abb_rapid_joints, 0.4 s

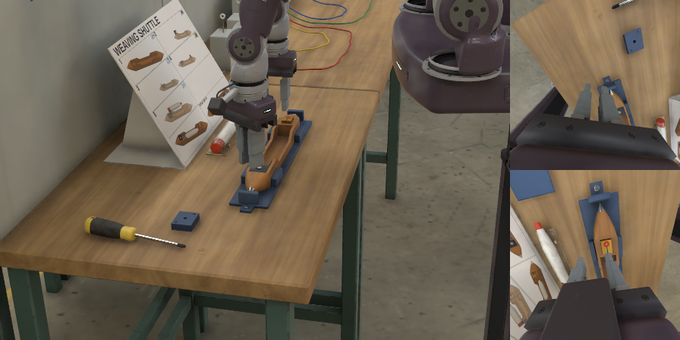R joints 9 33 40 95 1 11 93, 392 -242 87, 0 0 -100, -98 22 0, 38. L joints -6 32 31 97 0 20 -130, 424 152 134, 0 0 -100, 70 -72 0, 18. Torso joints 882. Base. Camera 329 1565 793, 6 -90 -43, -100 -5 -3
T_ROB_R: MoveAbsJ [9.1,33.1,40.3,95.4,0.6,11.3,92.8], vmax, fine, tool0;
T_ROB_R: g_MoveTo 37.6;
T_ROB_L: MoveAbsJ [-5.7,31.8,31.2,97.4,0.4,19.5,-130.4], vmax, fine, tool0;
T_ROB_L: g_MoveTo 17.9;
Set_torso [881.6];
Set_base [0.0,0.0,0.0];

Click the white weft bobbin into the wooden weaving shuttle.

T_ROB_R: MoveAbsJ [4.5,45.7,30.7,78.1,0.0,25.8,97.4], vmax, fine, tool0;
T_ROB_R: g_MoveTo 42.6;
T_ROB_L: MoveAbsJ [-5.7,31.7,31.3,97.5,0.5,19.4,-130.4], vmax, fine, tool0;
